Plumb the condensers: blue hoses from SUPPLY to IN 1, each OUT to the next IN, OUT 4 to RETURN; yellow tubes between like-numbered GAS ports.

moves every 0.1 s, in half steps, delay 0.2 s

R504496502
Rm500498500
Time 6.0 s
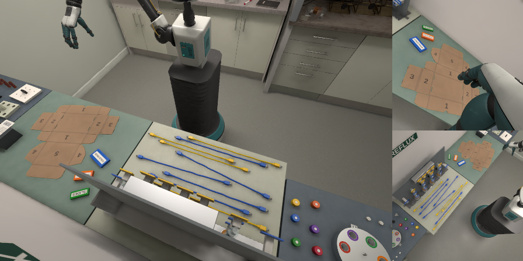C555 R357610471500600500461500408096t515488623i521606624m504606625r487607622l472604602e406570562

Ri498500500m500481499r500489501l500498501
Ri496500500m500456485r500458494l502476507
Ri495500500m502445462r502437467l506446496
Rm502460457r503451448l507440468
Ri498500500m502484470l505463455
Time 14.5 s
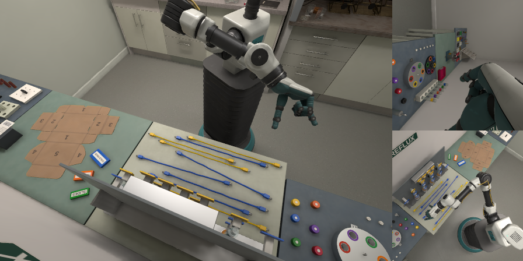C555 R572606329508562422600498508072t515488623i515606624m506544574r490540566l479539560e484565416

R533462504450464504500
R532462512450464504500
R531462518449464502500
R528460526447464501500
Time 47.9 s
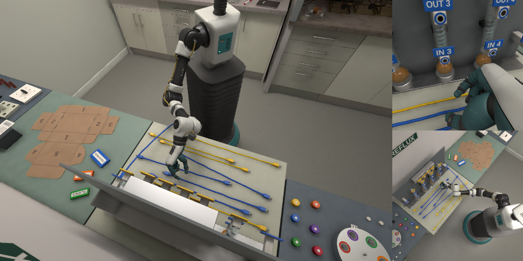C555 R478690323532580449419495441016t515525624i515568626m507544574r490540566l479539559e461682436

B548536483
B549536483
B550537483
B549536483
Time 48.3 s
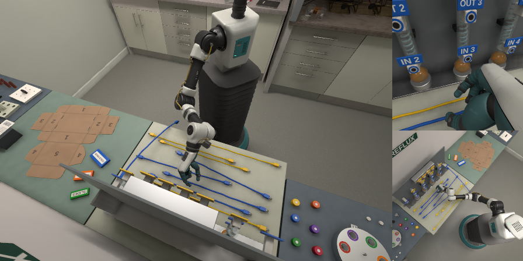C555 R492690314530580448416495445016t515525624i515568626m507544574r490540566l479539559e479682428

B547535484
B545533485
B541530486
B536527487
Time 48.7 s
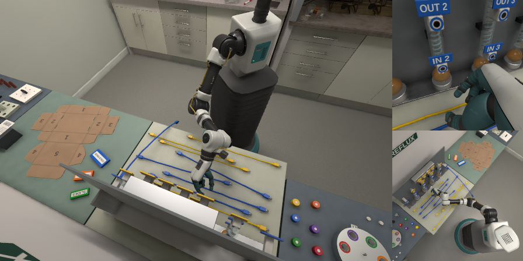C555 R506690304527580446414495449016t515525624i515568626m507544574r490540566l479539559e498682419

B530522489
B525518491
B517513494
B509507497
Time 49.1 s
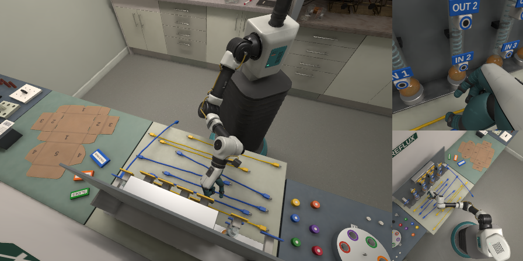C555 R515690297525580445412495453016t515525624i515568626m507544574r490540566l479539559e512682411

hold
hold
hold
hold
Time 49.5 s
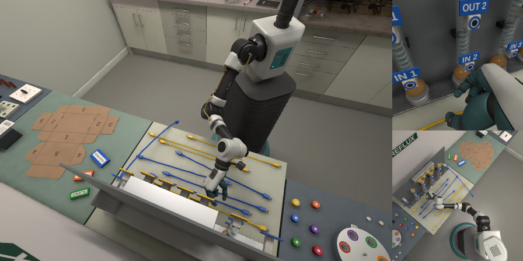C555 R517690295525580445412495453016t515525624i515568626m507544574r490540566l479539559e516682409

hold
hold
hold
hold
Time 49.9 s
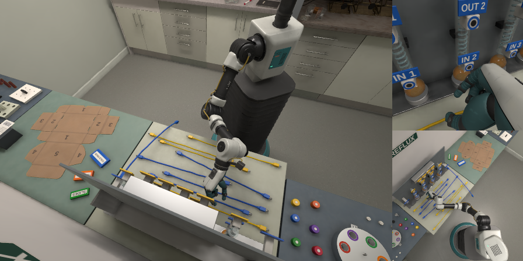C555 R517690295525580445412495453016t515525624i515568626m507544574r490540566l479539559e517682409

R512500499500490500500
R528504491501478498500
R556512477501466498500
R583516465500454496500
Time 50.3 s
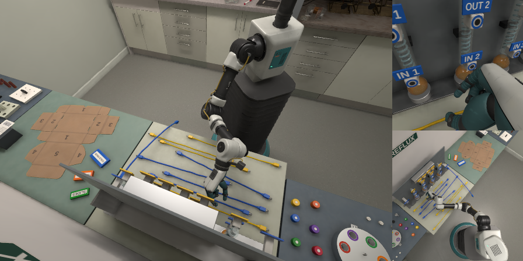C555 R518690294527580447414495449016t515525624i515568626m507544574r490540566l479539559e517682409

R601522450501446494500
R604524443499446493500
R593520447499452493500
R574514456498462495500
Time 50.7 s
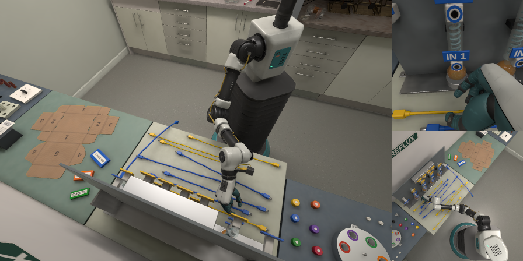C555 R537695286546579460436499423016t515525624i515568626m507544574r490540566l479539559e524683404

R547506473497476497500
R526502485499486497500
R511498496
hold
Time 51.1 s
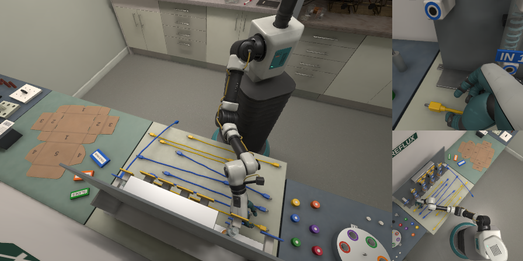C555 R551699278558577472457500410016t515525624i515568626m507544574r490540566l479539559e534679394

hold
hold
R514506493496498500500
R524516485492494499500
R535526480492494499500
